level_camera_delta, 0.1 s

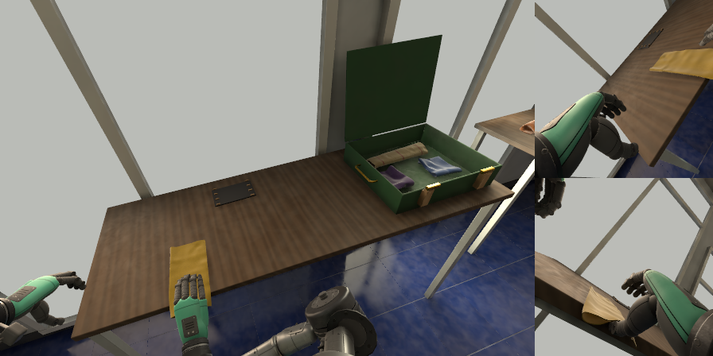R -271 662 328, -24 51 83, -15 -86 49, 64, tips 15 7 125, 21 87 126, 4 84 125, -12 85 122, -27 89 109. L -549 601 287, 3 99 16, -14 17 -98, 65, tips 15 -7 124, 21 -87 125, 4 -87 126, -13 -87 122, -28 -89 109. Base. Camera 700, -5 63 77, 100 8 0

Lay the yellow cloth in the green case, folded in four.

R499502499499500500492t500504500i500496500m500495500r500495500l500496500 L500500500500500500501t500501500i500500500m500500500r500500500l500500500 B500500500
